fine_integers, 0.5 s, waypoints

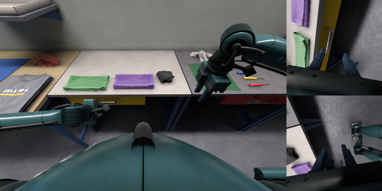R 376 -230 995, 1 0 -100, -100 1 -1, 40. L 406 235 837, 62 0 -78, -78 -1 -62, 49. Base. Head 0 50. Camera 106 0 1310, 64 0 -77, 0 -100 0
37644,-23004,99460,-22075,22273,-136,3988,40639,23531,83747,-18420,18269,-6392,4908,0,0,0,-7,8720

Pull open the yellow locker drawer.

37651,-23015,99479,-22078,22274,-140,3988,47052,27308,74760,-15902,15718,-9197,4908,24,9,0,-7,8712
